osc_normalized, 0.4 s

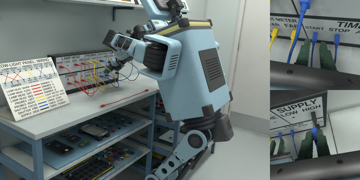R 604 -231 1081, 63 -1 -78, -1 -100 0, 11. L 627 -73 963, 75 17 -64, 0 -97 -26, 21. Base. Camera -549 1260 1338, 55 -79 -27, -81 -58 5

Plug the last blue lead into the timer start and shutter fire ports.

[0.001, 0.025, -0.007, 0.000, 0.000, 0.000, 1.00, -0.298, -0.019, 0.242, -0.002, -0.005, 0.037, 0.62, -0.002, 0.000, 0.000]
